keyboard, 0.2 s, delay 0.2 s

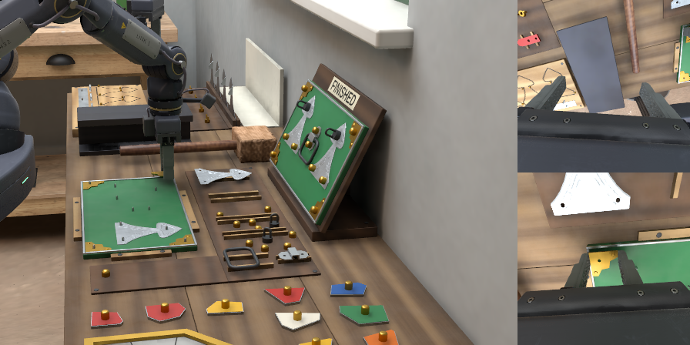R -182 558 1641, 0 100 0, 21 0 -98, 41. L -243 362 1895, 0 100 0, -13 0 -99, 110. Base. Camera 590, 0 32 95, 100 -1 0

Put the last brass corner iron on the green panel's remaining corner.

R> f2 x6
